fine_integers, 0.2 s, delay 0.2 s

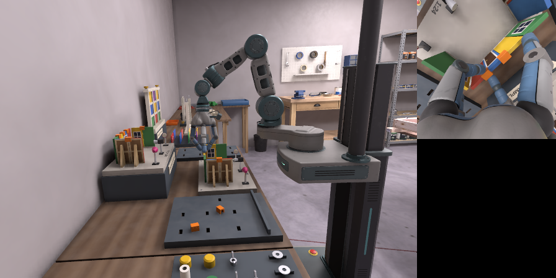R 496 -41 106, 0 17 -99, 100 6 1, 15, tips 0 -16 156, 97 0 156, 0 18 157, -98 0 155. Base. Camera 421 988 402, 5 -97 -24, -100 -4 -5
49592,-4129,10576,-20687,-22025,-1842,1454,0,-1576,15598,9731,0,15574,0,1777,15685,-9802,0,15549,0,0,0

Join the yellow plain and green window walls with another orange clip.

49647,-3360,12960,-20863,-21927,-1836,3591,0,-2697,15723,11744,0,14346,0,2824,15691,-11931,0,14208,0,1,-1
